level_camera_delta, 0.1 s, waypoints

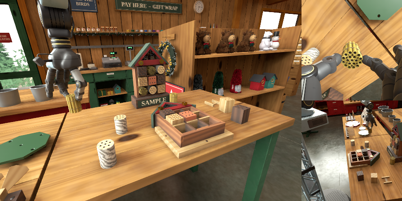R -326 148 540, -4 100 2, -91 -4 41, 43, tips 0 -34 175, 30 98 175, 0 32 177, -30 102 174. Base. Camera 325, -2 33 94, 100 5 0

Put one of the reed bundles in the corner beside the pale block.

R610490470500476498486t500523493i500497501m500465487r500506496
